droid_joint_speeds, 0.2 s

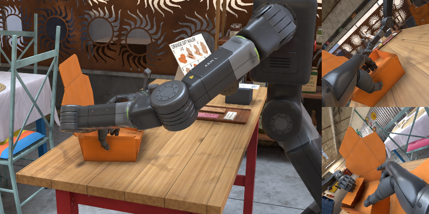R joints 33 10 -19 51 108 -59 -13, 545 -25 95, -26 96 -12, 97 26 1, 71, tips 15 -12 123, 15 105 124, 7 44 74, -10 40 66, -21 39 59. L joints 47 40 -53 57 126 -80 -100, 479 209 71, -2 -47 -88, 7 88 -47, 45, tips 15 -17 125, 20 -77 126, 4 -77 125, -13 -77 122, -28 -79 109. Torso joints 357. Base. Camera -70 1402 574, 29 -91 -29, -95 -31 0

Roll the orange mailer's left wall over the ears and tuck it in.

[0.00, 0.00, 0.00, 0.00, 0.00, 0.00, 0.00, 0.26, 0.000, 0.000, 0.000, 0.000, 0.000, 0.000, 0.000, 0.000, 0.000, 0.000, 0.000, 0.000, 0.000, 0.000, 0.000, 0.00, 0.00, 0.00, 0.00, 0.00, 0.00, 0.00, 0.54, 0.000, 0.000, 0.000, 0.006, 0.004, -0.006, 0.000, 0.000, 0.000, 0.000, 0.000, 0.000, 0.000, 0.000, 0.000, 0.000, 0.000, 0.000, 0.00]
